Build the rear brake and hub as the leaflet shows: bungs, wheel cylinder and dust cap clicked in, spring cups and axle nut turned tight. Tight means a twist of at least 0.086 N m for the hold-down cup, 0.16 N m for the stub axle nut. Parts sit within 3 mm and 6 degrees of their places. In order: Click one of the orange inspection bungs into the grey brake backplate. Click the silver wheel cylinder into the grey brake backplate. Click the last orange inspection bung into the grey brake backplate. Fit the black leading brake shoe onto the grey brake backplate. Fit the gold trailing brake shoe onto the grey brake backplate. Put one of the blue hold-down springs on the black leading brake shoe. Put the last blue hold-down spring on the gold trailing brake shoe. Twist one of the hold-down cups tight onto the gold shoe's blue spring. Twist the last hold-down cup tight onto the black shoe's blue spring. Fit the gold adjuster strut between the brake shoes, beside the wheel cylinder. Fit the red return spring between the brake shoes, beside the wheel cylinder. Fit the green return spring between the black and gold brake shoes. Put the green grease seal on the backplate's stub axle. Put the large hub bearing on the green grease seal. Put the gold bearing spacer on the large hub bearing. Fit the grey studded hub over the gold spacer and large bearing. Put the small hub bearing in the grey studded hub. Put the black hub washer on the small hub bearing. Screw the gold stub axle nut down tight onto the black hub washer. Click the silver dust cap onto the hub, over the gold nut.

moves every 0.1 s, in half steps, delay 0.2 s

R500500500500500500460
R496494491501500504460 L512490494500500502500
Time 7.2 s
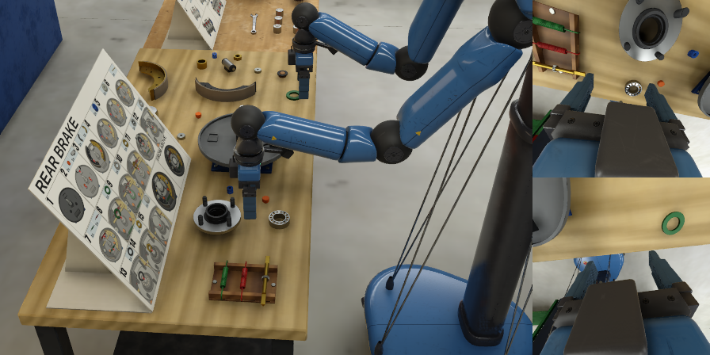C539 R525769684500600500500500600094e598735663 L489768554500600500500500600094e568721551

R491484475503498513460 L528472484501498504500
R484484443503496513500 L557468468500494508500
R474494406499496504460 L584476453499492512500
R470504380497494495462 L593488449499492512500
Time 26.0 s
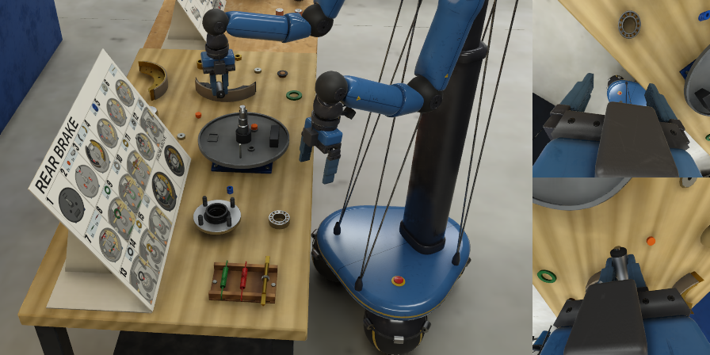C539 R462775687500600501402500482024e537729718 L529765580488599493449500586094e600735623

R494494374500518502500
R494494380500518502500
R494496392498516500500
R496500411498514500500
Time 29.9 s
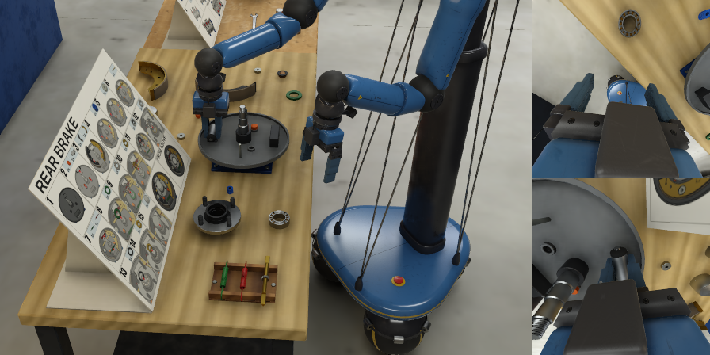C539 R460780641499600500400499507024e521709690 L530764580488599492449500586094e600735623

hold
R502518500
R502510500
R502502498
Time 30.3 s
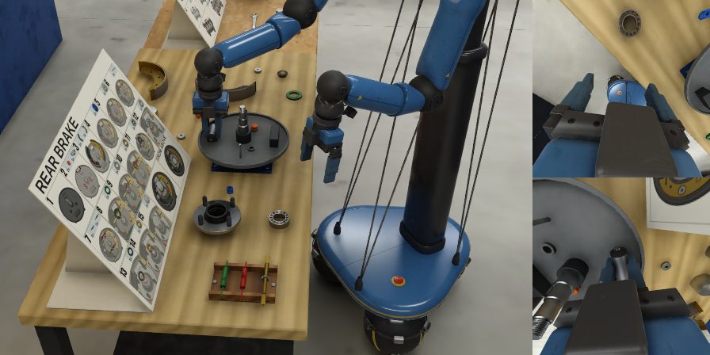C539 R460780641499600500400499507024e521710690 L530764580488599492449500586094e600735623

R502494498
hold
hold
hold
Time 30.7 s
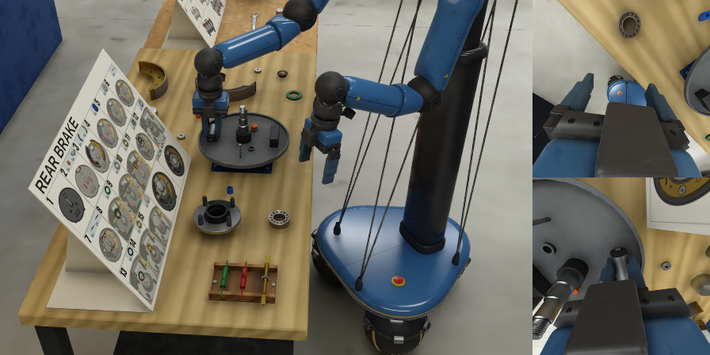C539 R460780641499600500400499507024e523711691 L529765580488599493449500586094e600735623

hold
R502496498500500498510
R502498498
R502500498
hold
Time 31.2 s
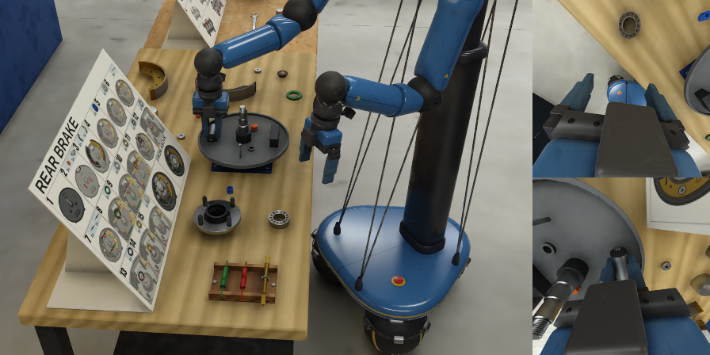C539 R460780641499600500400499507024e522711690 L529765580488599493449500586094e600735623

hold
hold
hold
hold
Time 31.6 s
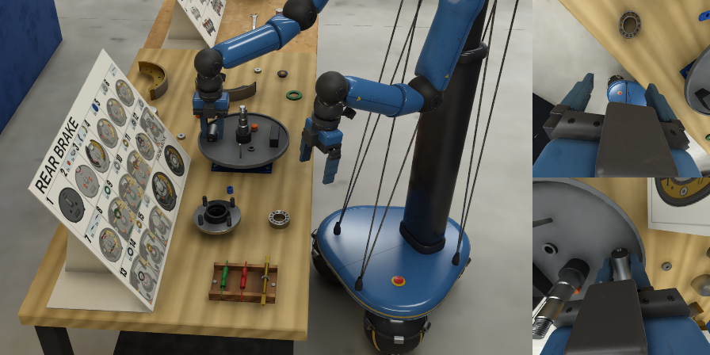C539 R460780640500600500400500507034e522710690 L529765580488599493449500586094e600735623

hold
hold
R500486500500500500497
R500470500
R502456502
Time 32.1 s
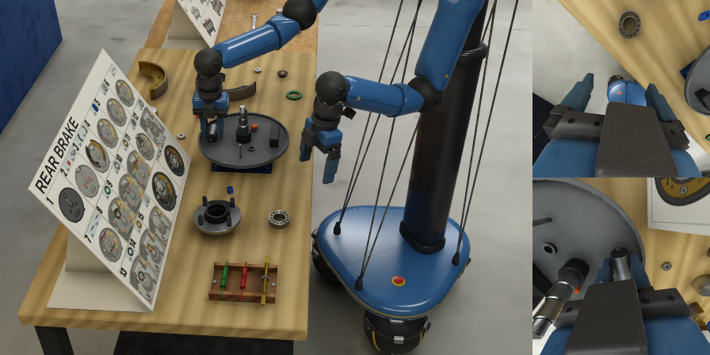C539 R460780640500600500400500507034e522710690 L529765580488599493449500586094e600735623

R500452508
R490464537500506500500
R476484568500512500500
R468508597500516498500
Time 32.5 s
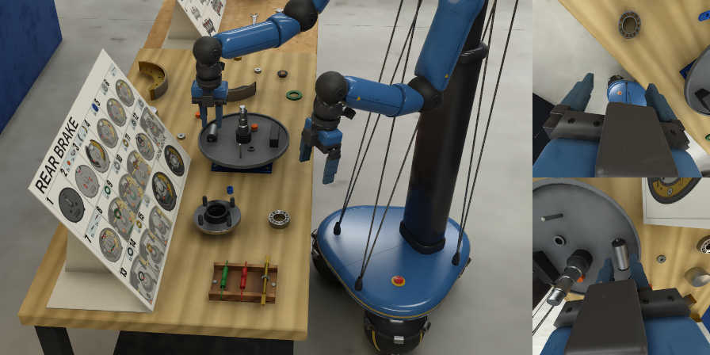C539 R460770642499600500400500508031e523711691 L529765580488599493449500586094e600735623

R464526615500518498500
R461536618500518500500
R462542612500518500500
R470540596502516500500
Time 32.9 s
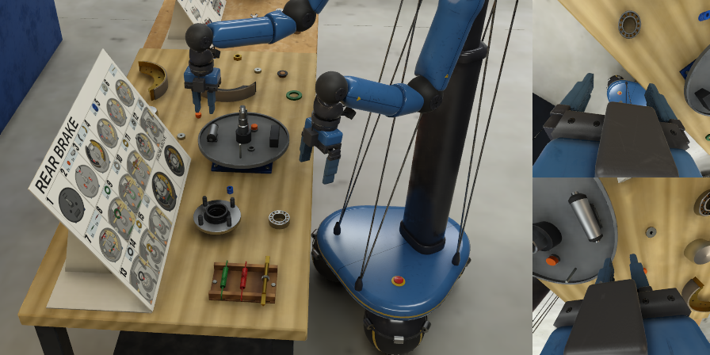C539 R452773664500600500402500520031e522717701 L529765580488599493449500586094e600735623

R476536579502512500500
R483534556500508500500
R488532534500506500500
R494522517
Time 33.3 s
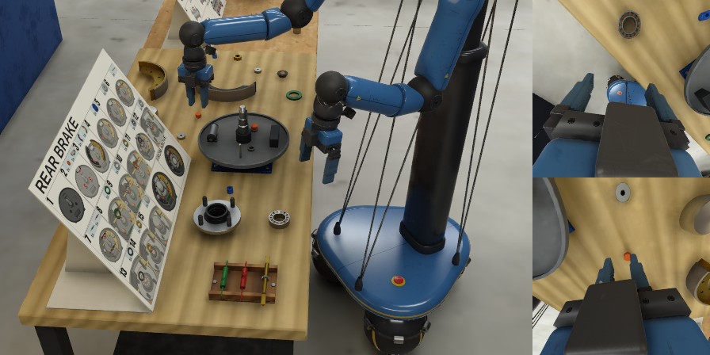C539 R446782684501600500405501531031e521719711 L529765580488599493449500586094e600735623

R499512506
R500506500
R500502500
hold
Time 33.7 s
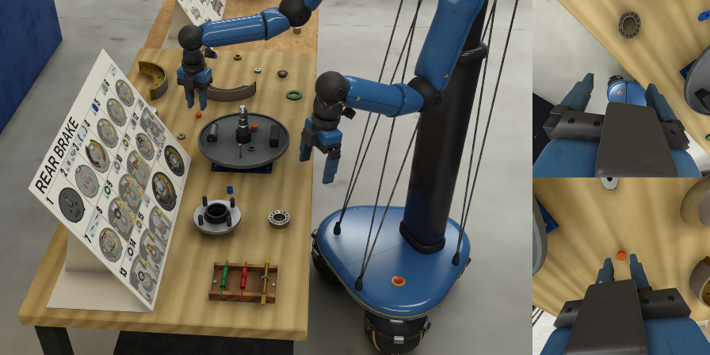C539 R445786687501600500405501532031e520719713 L529765580488599493449500586094e600735623

hold
R502518500
R503536503
R503536503
R502524500
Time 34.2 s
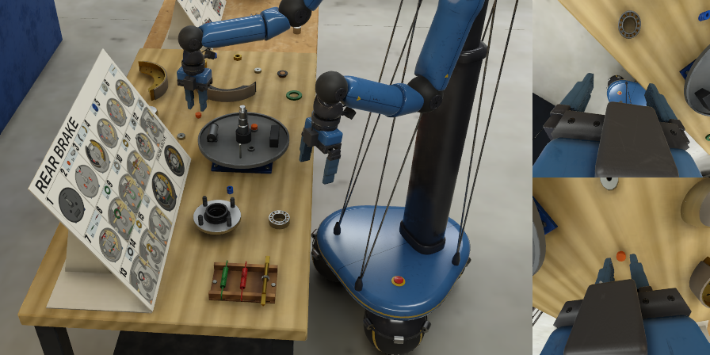C539 R445788687500600500405500532031e520719713 L529765580488599493449500586094e600735623

R500512500500500502500
hold
hold
hold
